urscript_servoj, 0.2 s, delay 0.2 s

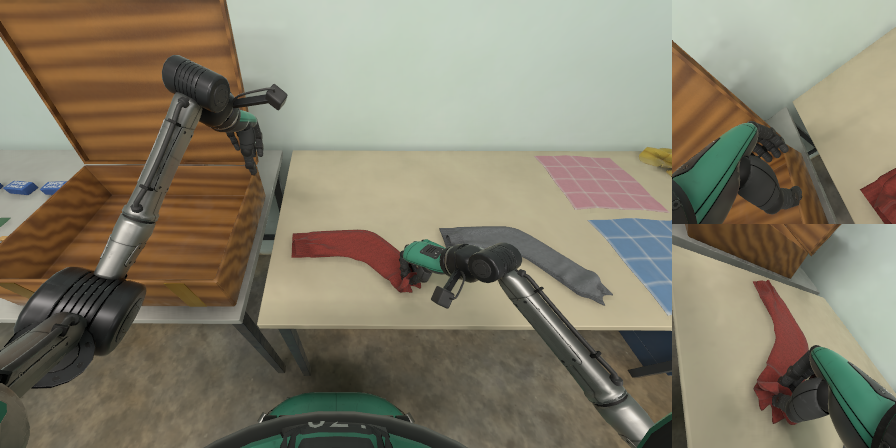R joints -4 35 -12 119 43 -61 -16, 404 -172 800, 3 3 -100, 77 64 4, 0, tips 16 36 125, 21 50 126, 5 49 125, -12 47 122, -28 49 110. L joints 47 22 -23 99 20 -96 28, 583 182 1005, 0 1 -100, -100 -6 0, 51, tips 15 -14 124, 21 -79 125, 4 -80 125, -12 -80 121, -27 -82 109. Torso joints 285. Base. Head 0 45. Camera 116 0 1336, 65 0 -76, 0 -100 0
servoj([-0.0658, 0.6172, -0.2118, 2.0781, 0.7438, -1.0705, -0.2723]) # right
rq_move(255) # right
set_thumb([0.016, 0.036, 0.125]) # right
set_index([0.021, 0.050, 0.126]) # right
set_middle([0.005, 0.049, 0.125]) # right
set_ring([-0.012, 0.047, 0.122]) # right
set_little([-0.028, 0.049, 0.110]) # right
servoj([0.8119, 0.3816, -0.4067, 1.7358, 0.3483, -1.6753, 0.4817]) # left
rq_move(120) # left
set_thumb([0.015, -0.014, 0.124]) # left
set_index([0.021, -0.079, 0.125]) # left
set_middle([0.004, -0.080, 0.125]) # left
set_ring([-0.012, -0.080, 0.121]) # left
set_little([-0.027, -0.082, 0.109]) # left
set_torso([0.285])
set_base([0.000, 0.000, 0.0000])
set_head([0.0013, 0.7861])

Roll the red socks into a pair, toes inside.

servoj([0.1400, 0.5971, -0.3216, 2.0399, 0.6913, -1.3638, -0.1595]) # right
set_thumb([0.022, 0.081, 0.098]) # right
set_index([0.018, 0.023, 0.111]) # right
set_middle([0.005, 0.037, 0.118]) # right
set_ring([-0.012, 0.048, 0.122]) # right
servoj([0.8122, 0.3815, -0.4067, 1.7349, 0.3485, -1.6748, 0.4814]) # left
set_index([0.021, -0.080, 0.125]) # left
set_middle([0.004, -0.081, 0.125]) # left
set_ring([-0.013, -0.080, 0.121]) # left
set_base([0.000, 0.000, -0.0002])
